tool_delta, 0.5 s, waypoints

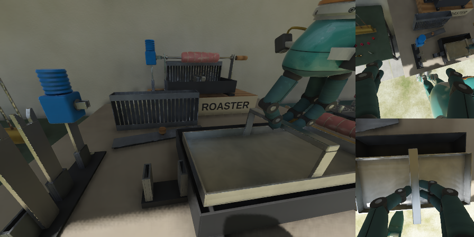R 191 98 205, 2 98 22, 99 -5 14, 11, tips 0 -13 143, 12 15 146, -12 15 146. L -349 -208 89, 19 90 39, 98 -14 -14, 126, tips 0 75 145, 12 -74 147, -12 -74 147. Base. Head 0 24. Camera 1056, 0 41 91, 100 0 0

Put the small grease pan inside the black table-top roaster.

R490497544500500500489t500527484i500475487m500476488 L500500500500500500500 B500500500 E500499
